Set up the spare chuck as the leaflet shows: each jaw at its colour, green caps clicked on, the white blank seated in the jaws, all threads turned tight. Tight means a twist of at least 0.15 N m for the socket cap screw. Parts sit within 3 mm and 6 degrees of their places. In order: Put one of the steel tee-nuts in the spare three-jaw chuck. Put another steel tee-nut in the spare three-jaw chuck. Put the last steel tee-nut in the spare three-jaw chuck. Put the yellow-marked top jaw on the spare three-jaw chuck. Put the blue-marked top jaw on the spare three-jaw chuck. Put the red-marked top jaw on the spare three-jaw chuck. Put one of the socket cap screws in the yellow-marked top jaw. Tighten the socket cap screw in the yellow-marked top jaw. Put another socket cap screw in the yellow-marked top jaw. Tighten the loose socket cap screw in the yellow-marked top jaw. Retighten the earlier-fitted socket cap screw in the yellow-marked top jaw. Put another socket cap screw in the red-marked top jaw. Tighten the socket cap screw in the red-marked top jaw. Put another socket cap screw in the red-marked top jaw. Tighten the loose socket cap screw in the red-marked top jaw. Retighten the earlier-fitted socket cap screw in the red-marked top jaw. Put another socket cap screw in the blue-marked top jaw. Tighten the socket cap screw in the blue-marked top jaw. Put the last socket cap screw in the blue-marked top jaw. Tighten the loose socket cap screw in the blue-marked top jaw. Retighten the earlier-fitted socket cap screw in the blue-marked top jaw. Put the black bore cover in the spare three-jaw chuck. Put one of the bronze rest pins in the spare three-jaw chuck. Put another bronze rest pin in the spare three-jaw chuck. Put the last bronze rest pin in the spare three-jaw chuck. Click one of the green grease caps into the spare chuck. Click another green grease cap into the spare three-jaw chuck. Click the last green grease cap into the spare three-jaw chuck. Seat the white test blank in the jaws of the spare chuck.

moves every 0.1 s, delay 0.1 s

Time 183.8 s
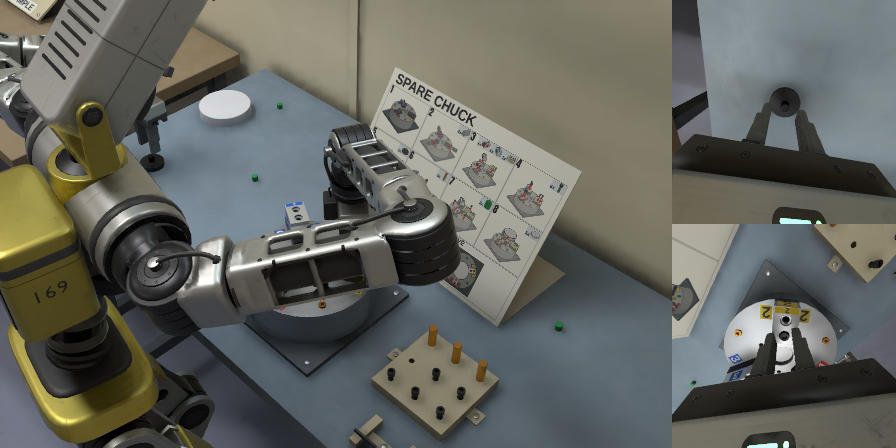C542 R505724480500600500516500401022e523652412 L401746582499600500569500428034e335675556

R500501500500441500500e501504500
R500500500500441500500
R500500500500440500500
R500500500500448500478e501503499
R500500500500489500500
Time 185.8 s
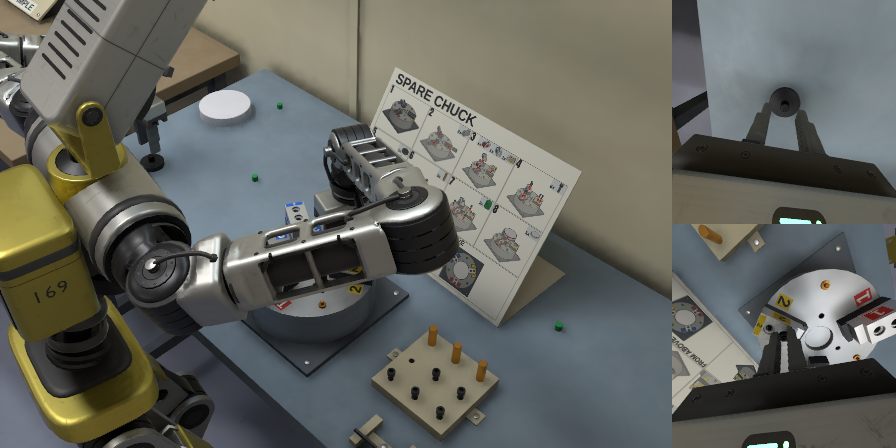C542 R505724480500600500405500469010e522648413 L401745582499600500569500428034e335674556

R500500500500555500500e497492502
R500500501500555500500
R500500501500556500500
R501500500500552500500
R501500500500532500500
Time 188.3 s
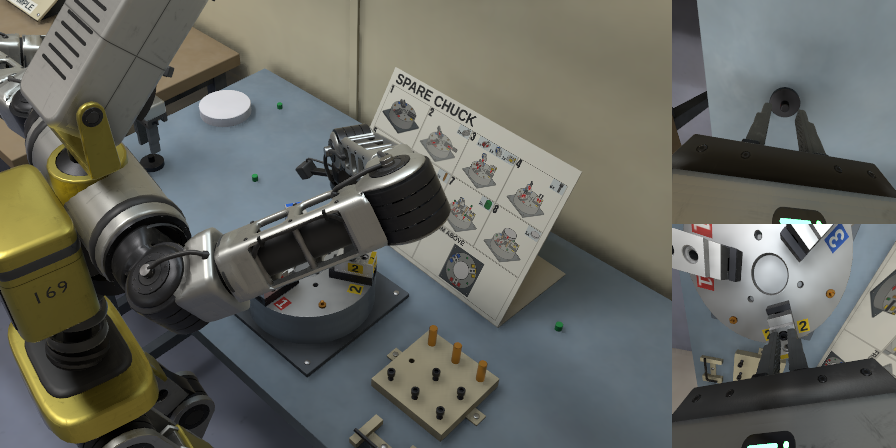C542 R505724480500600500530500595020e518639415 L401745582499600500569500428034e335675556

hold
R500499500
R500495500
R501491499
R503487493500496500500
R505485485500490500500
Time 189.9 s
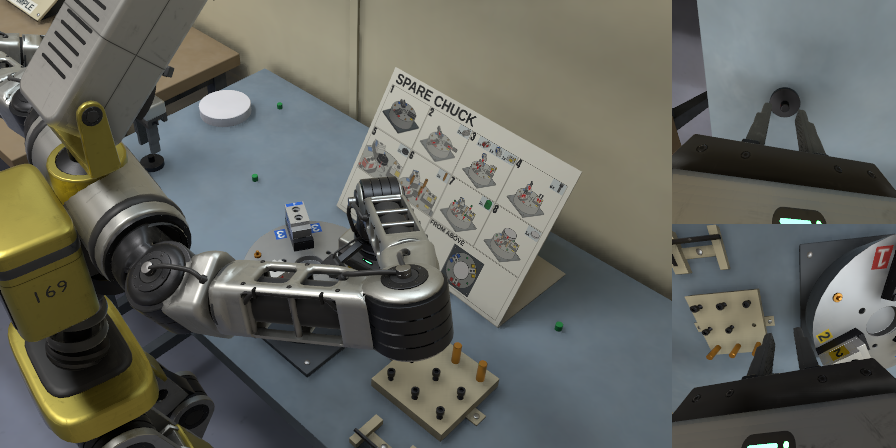C542 R514729453500600500416499554028e518653384 L400746582500600500569500428034e335674556

R509519473500457500500e490518474
R509521472500459500500e488521473
R508521476500469500500
R506519482500481499500
R503512491500491499500
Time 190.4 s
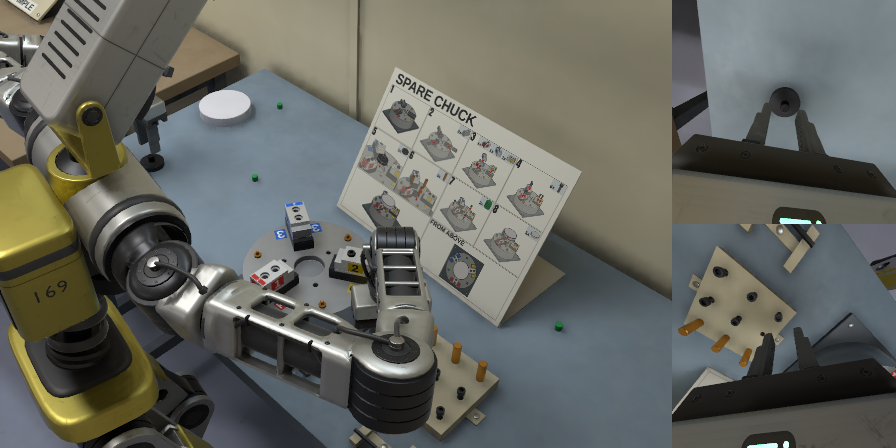C542 R519739439499600500401499484028e513663370 L401745582499600500569500428034e335674556

R501504498500497500500
R500500500
hold
hold
hold
R501506500
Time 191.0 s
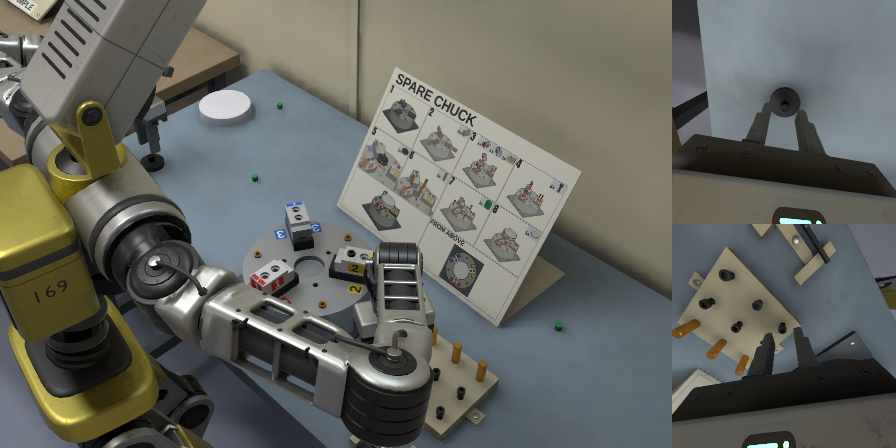C542 R520742437500600500403500476028e512665369 L400745582499600500569500428034e335674556

R502511500
R501513500e502507502
R500512501e502507502
R500507500e501505502
hold
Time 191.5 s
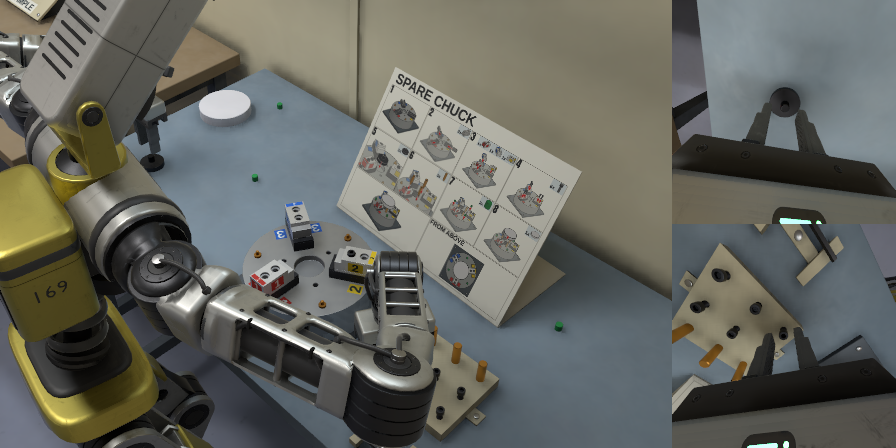C542 R520747437500600500403500476028e513667370 L400745582499600500569500428034e335674556

hold
hold
R500500500500500500472
hold
hold
hold
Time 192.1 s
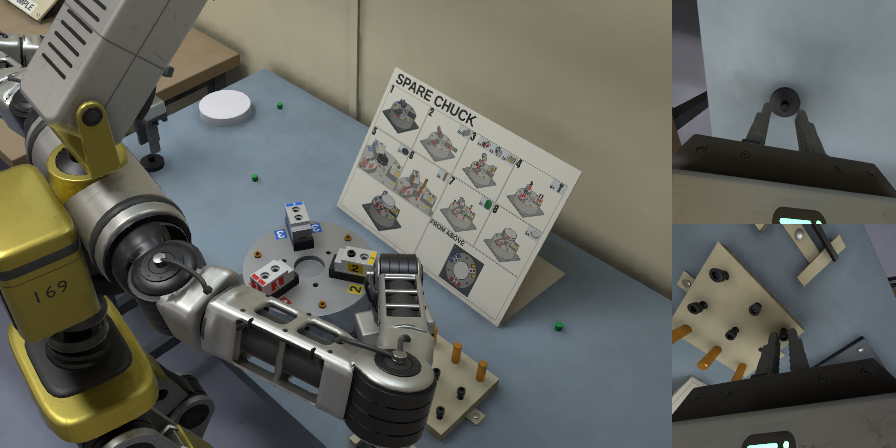C542 R520748437500600500403500476010e513667370 L400745582499600500569500428034e335674556

hold
hold
R501487500
R500474502500497500500
R497468513500482500500
R495469523500466500500
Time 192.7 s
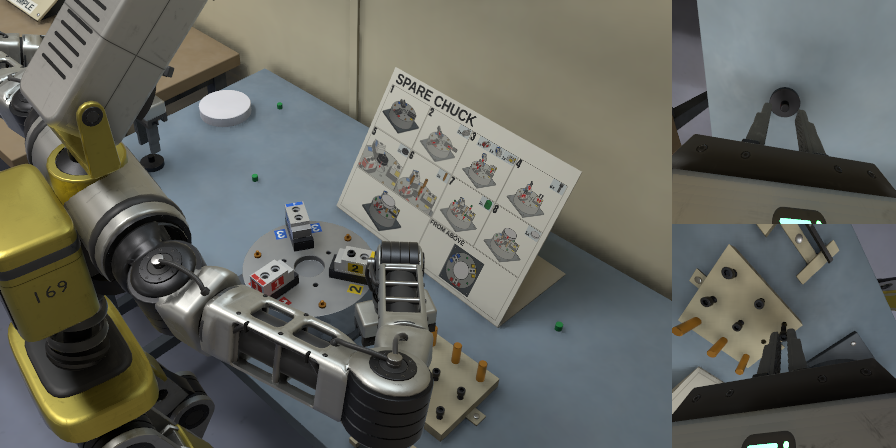C542 R520741438500600500404500471010e512666369 L400745582500600500569500428034e336674556

R494474526500458500500
R495480523500457500500e510487520
R496483520500457500500e508487519
R496484519500456500500e507490518
R496485518500456500500e506491517
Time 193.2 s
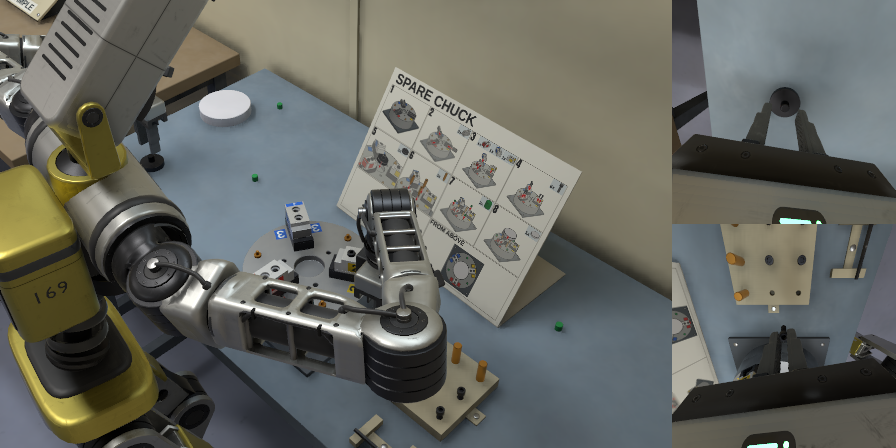C542 R517727451500600500461500408010e517659380 L400746582499600500569500428034e335675556

R496486517500457500500
R496486517500457500500
R496486517500456500500
R496486518500456500500
R496486519500456500500e504491519
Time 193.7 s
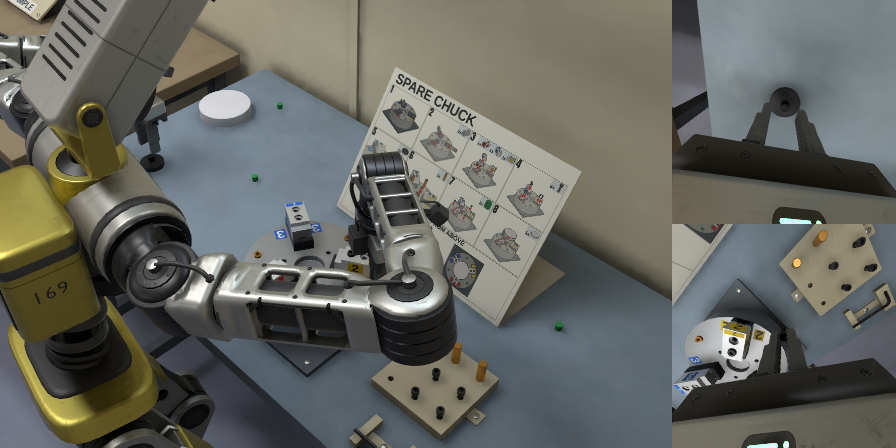C542 R515720460500600500534500406010e520656387 L400745582499600500569500428034e335675556

R496486520500456500500
R495486521500457500500
R494488526500457500500
R494492529500458500500
R494502524500468500500e503499525
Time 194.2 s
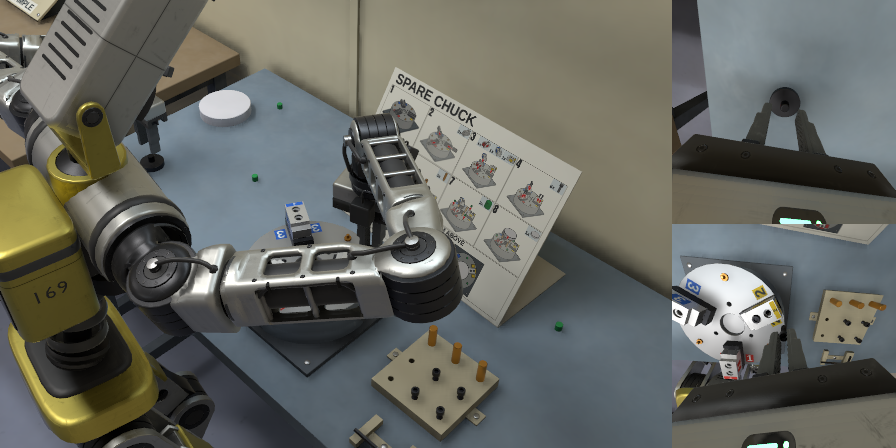C542 R512713472500600500592500460010e522653399 L400745582499600500569501428034e335675556

R496511517500481500500
R498510508500491500500
hold
hold
hold
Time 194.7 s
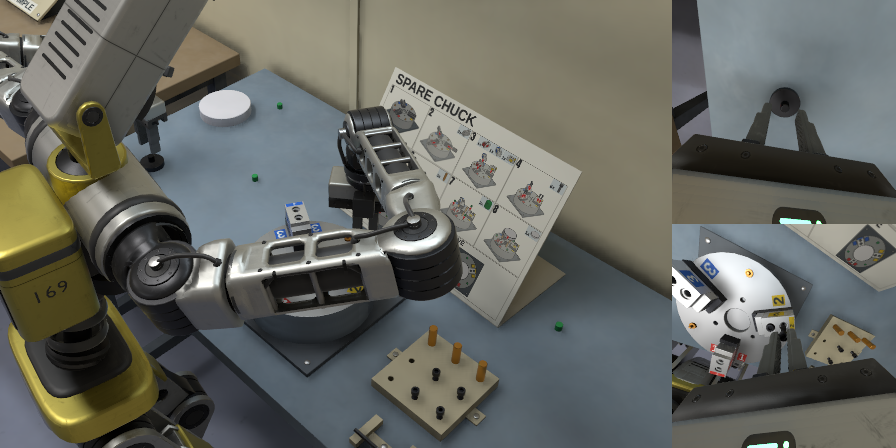C542 R511716478500600500599500485010e523653408 L401746582499600500569500428034e335674556

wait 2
R500502500
R500504500
R500505499
R500506499
R500506500
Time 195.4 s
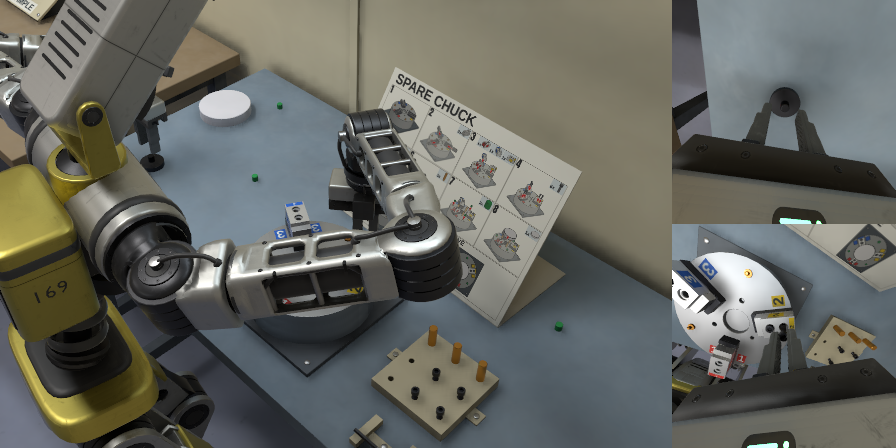C542 R511717478500600500599500485010e523654408 L401746582499600500569500428034e335674556

R500506500
R500505500
R500505500
R500506500
R500506500
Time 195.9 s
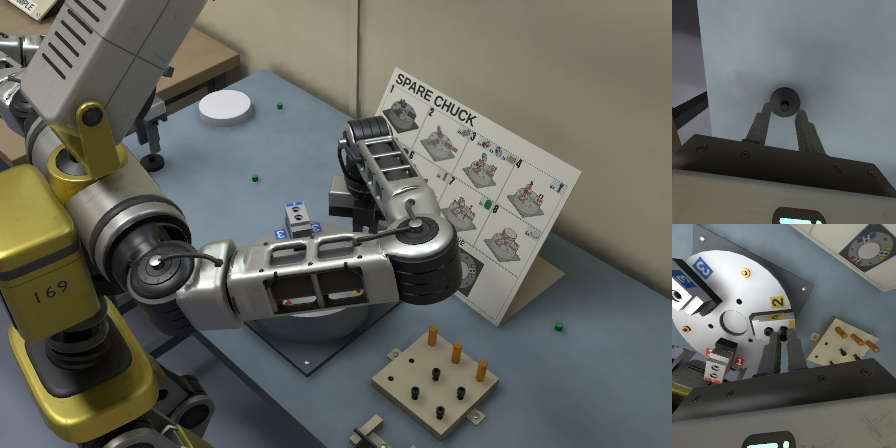C542 R511720478500600500599500485010e524656408 L400745582499600500569500428034e335674556

R500506500
R500506500
R500505500
R500504500
hold
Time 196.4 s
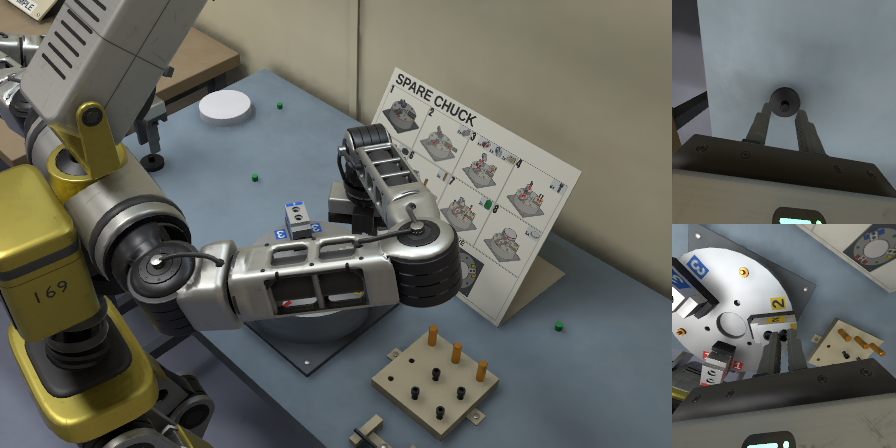C542 R510724478500600500599500485010e524657408 L400745582500600500569500428034e335674556

hold
R501501501500524499500
R501500501501548499500e499495501
R501499501501557500500
R502499501501559500500
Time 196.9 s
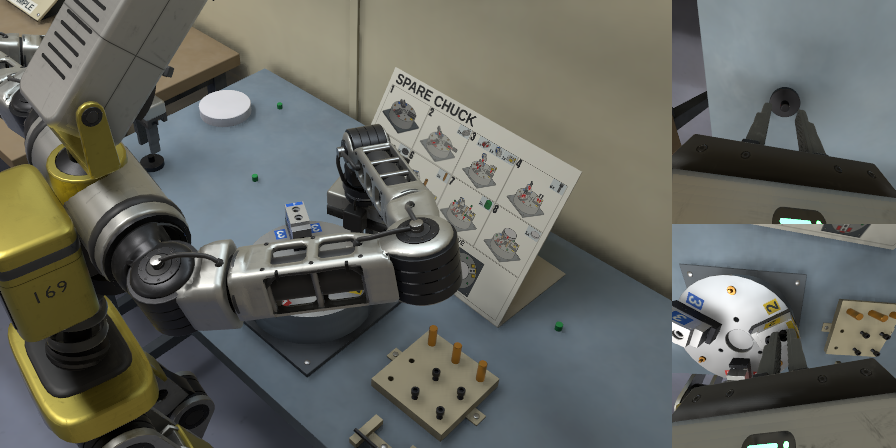C542 R510724478500600500582500443010e524656409 L400745582500600500569500428034e335674556

R502499501501559500500e499495500
R502499501501559499500
R502499501500559499500
R502499501501559500500e498493501
R502499501501559500500
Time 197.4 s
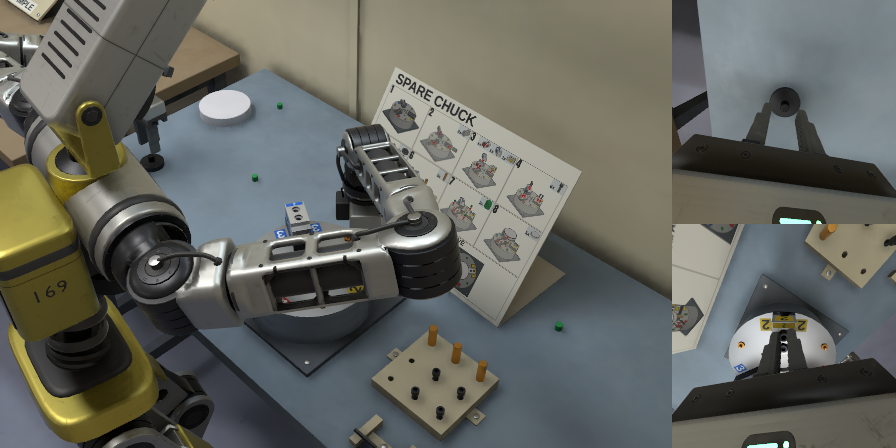C542 R510724478500600500487500401010e523655409 L400746582499600500569500428034e335674556

R502499501500559499500
R502499500500559499500
R502499500501559499500e498492500
R502499500501559499500
R502499500500558500500
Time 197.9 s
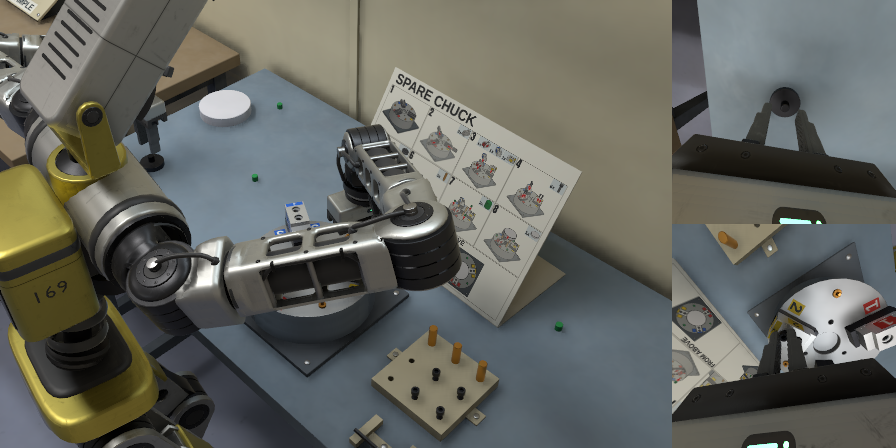C542 R510724478500600500406500466010e523651409 L400745582500600500569500428034e335675556

R501499500500558500500
R501499500500559499500e498492502
R501499500500559499500
R501499500500558500500
R501499500501558500500e497492501
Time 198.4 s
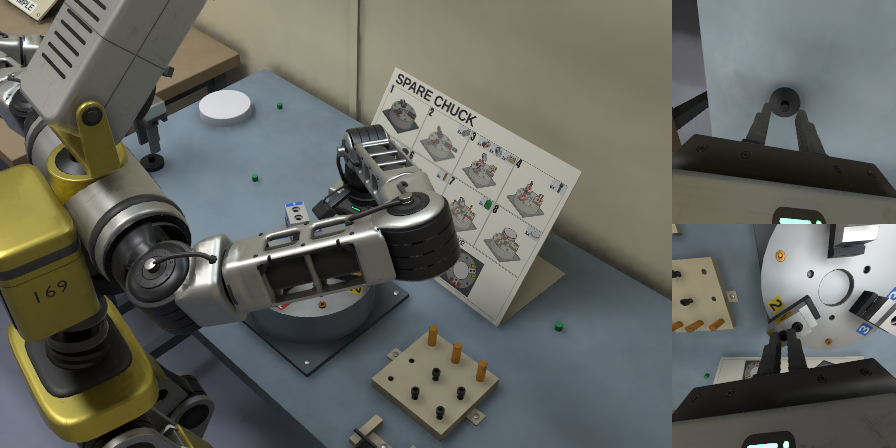C542 R510724478500600500427500568010e522648410 L400745582500600500569500428034e336674556

R501499500501558500500
R501499500500558500500
R501499500500558500500
R501499501500559500500e497491503
R501498501500555500500
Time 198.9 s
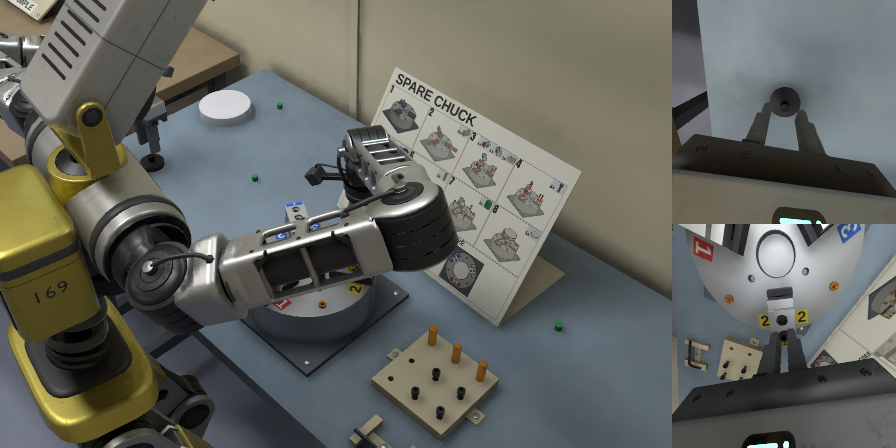C542 R511724478500600500527500596010e521645411 L400745582499600500569500428034e335675556

R501498501500534500500
hold
hold
R501498501501500499500
hold
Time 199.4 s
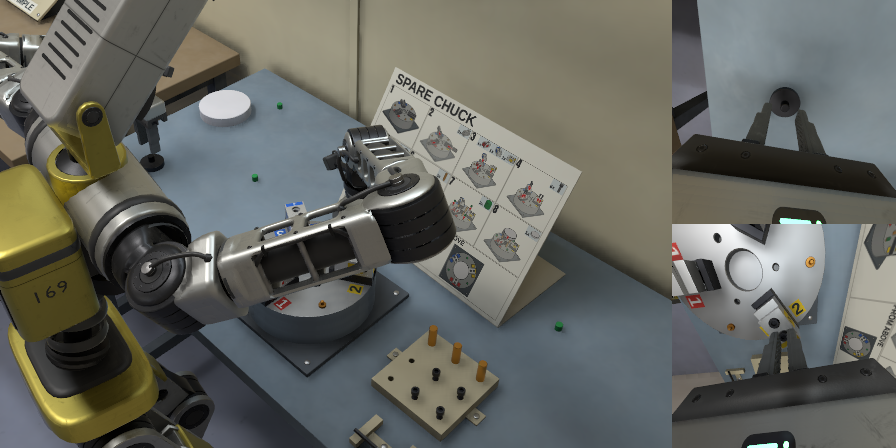C542 R510724478500600500563500577010e520643412 L400745582499600500569500428034e335674556

hold
R500500500500500500500
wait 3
R500499501500475500512
R501499501500450500500
R501499500500441500500
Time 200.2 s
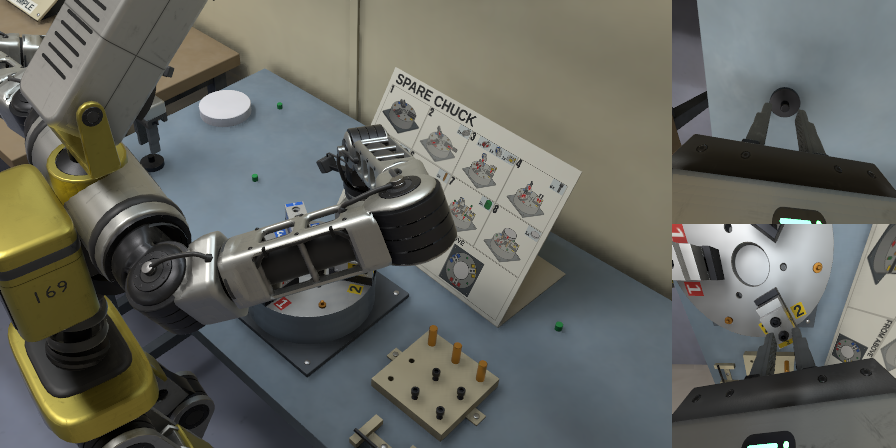C542 R511724479500600500542500591022e520643411 L400746582499600500569500428034e335674556

R500499500500441499500e502506498
R500500500500441499500
R500500500500441500500
R500500500499441500500e502505499
R500500500500441500500
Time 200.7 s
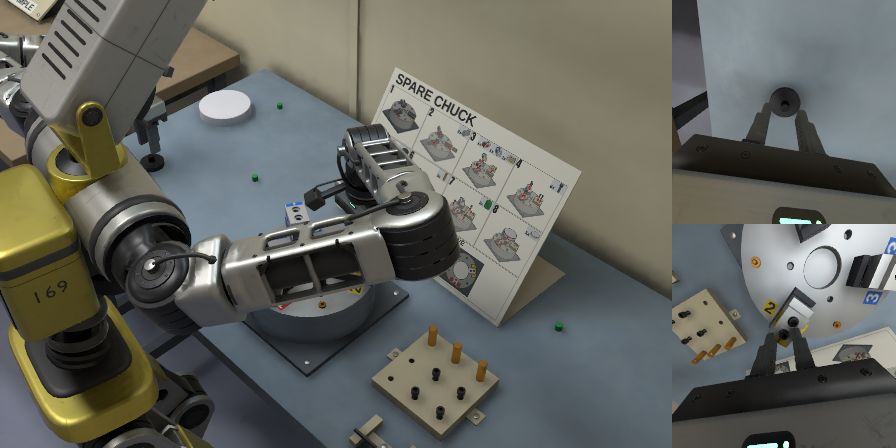C542 R511723478500600500438500578022e522648410 L401745582499600500569500428034e335674556

R500500500500441500500
R500501499500441500500
R500500500500441500500e500502500
R499500500500441500500
R500499501500441499500
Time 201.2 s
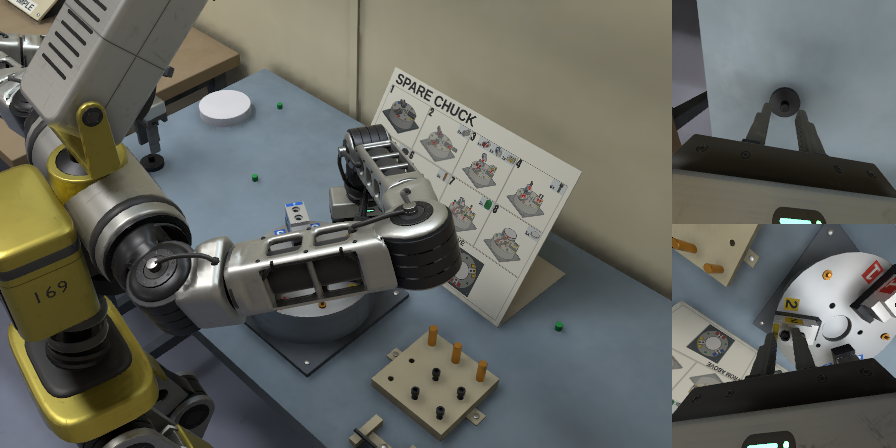C542 R511723478500600500402500479022e522651409 L400746582499600500569500428034e335674556

R500500500500441500500
R500500500499441500500
R500500500499441500500e501503500
R500500500500441500500
R500500500500441500500
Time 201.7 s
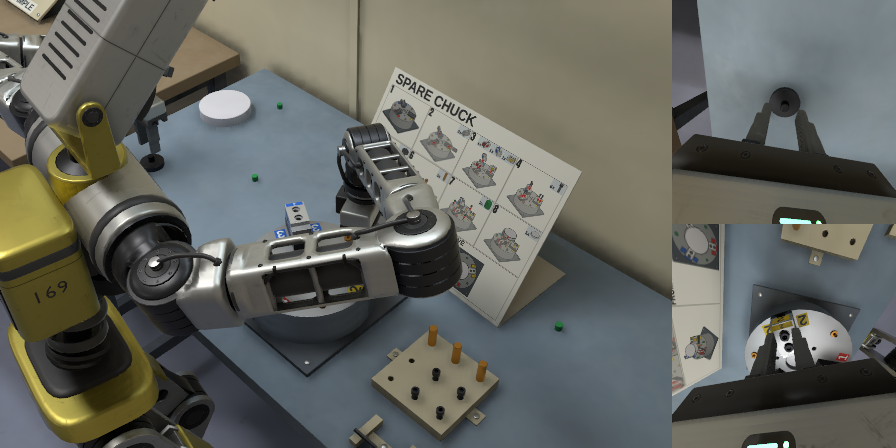C542 R511723478500600500476500403022e523654409 L401745582500600500569500428034e335675556

R500500500500441500500e501504499
R500500500500441500500
R500500500500441499500
R500500500500440499500e500502500
R500500500499440500500
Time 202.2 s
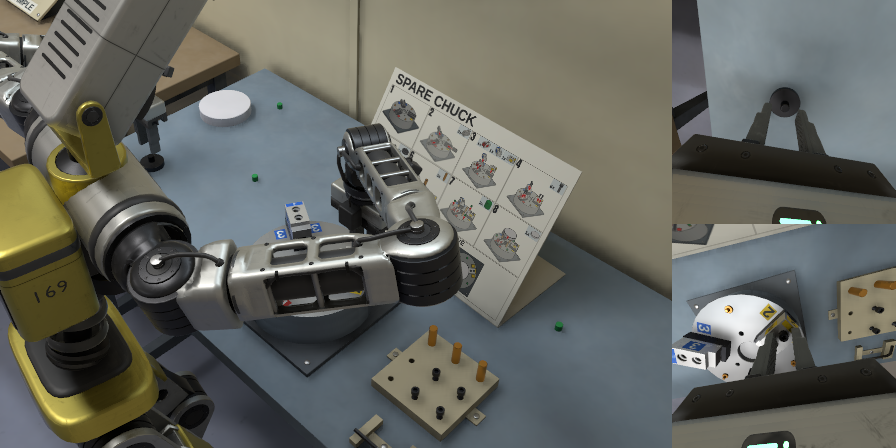C542 R511723478501600501577500436022e524656408 L400746582499600500569500428034e335674556

R500500500499449500478
R500500500500491500500
R500500500500535500500e499494501
R501500500500555500500
R501500500500559500500
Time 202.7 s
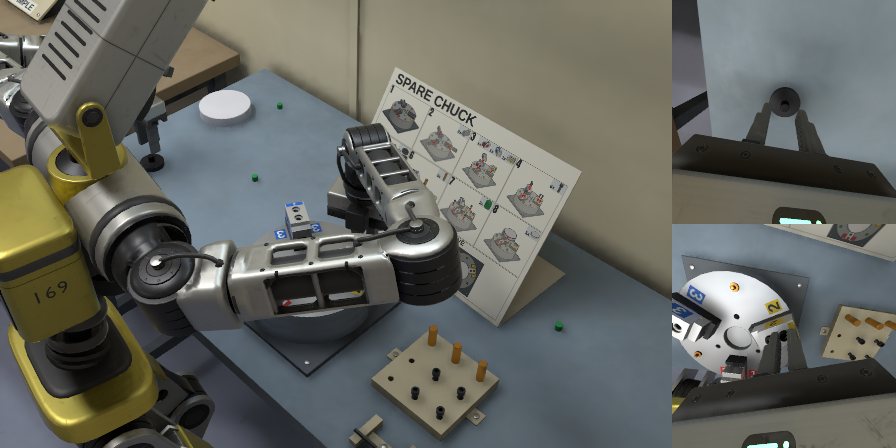C542 R511723479500600500587500450010e524656408 L400745582500600500569500428034e335675556

R501500500500560500500
R500500500500559500500e499494501
R500500500501559500500
R500500500501559500500
R500500501500559500500
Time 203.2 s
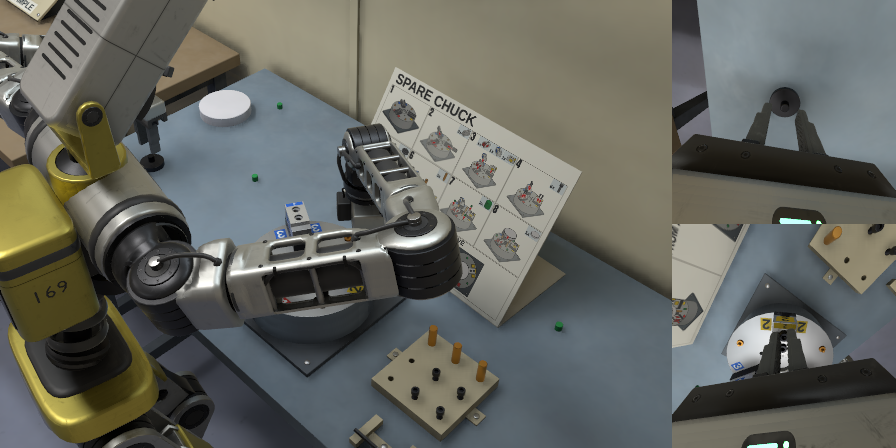C542 R511723478500600500493500400010e523654409 L401745582500600500569500428034e335674556

R500500501500559500500e499495502
R500500501501559500500
R501500501501559500500
R501500501501559500500e498493501
R501500502501559499500
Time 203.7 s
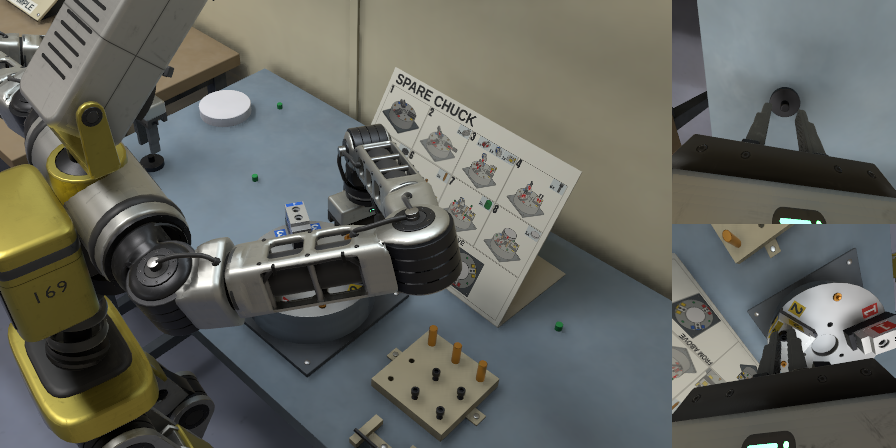C542 R510723478500600500408500462010e523653409 L400745582500600500569500428034e335674556

R501500502500559499500
R501500502501559500500
R501500502501559499500e498492501
R502500502501559499500
R502500501501559500500
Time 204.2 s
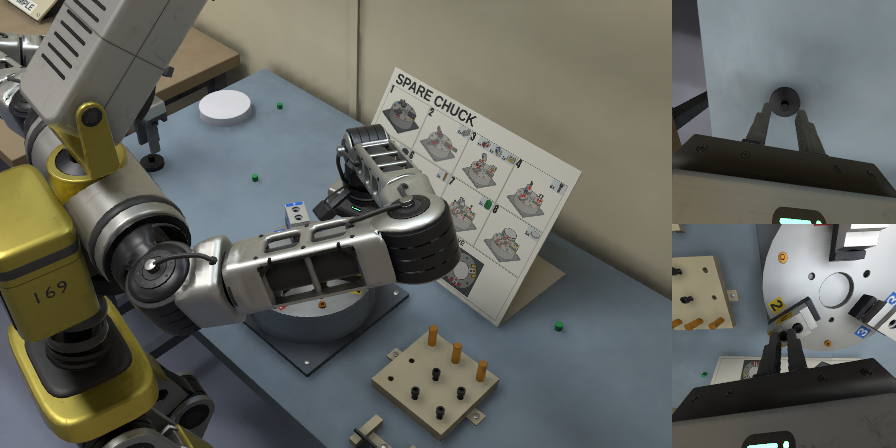C542 R510723478500600500425500566010e522649410 L400745582500600500569500428034e335674556

R502500501501560500500e497492502
R502500501500560499500
R502500501500559499500
R502500501500559499500
R502500500500555500500e497491503
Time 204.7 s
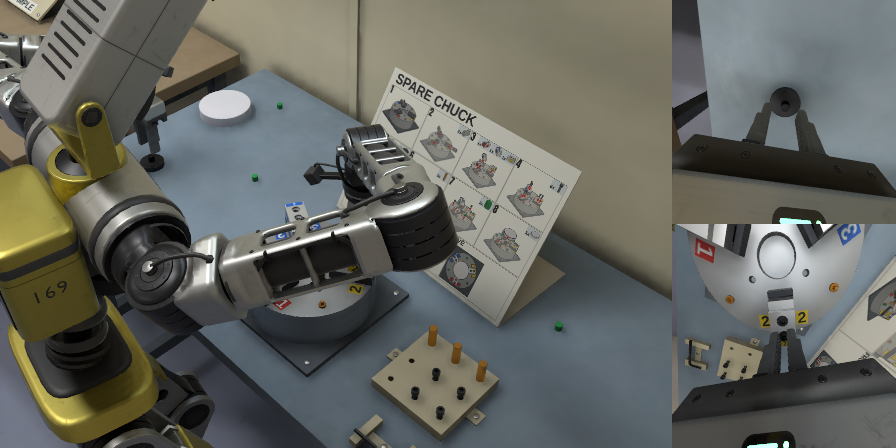C542 R510724478500600500526500597010e521645411 L400745582500600500569500428034e335675556

R502500500500534500500
R502500500500512499500
hold
hold
R500500500500500500500
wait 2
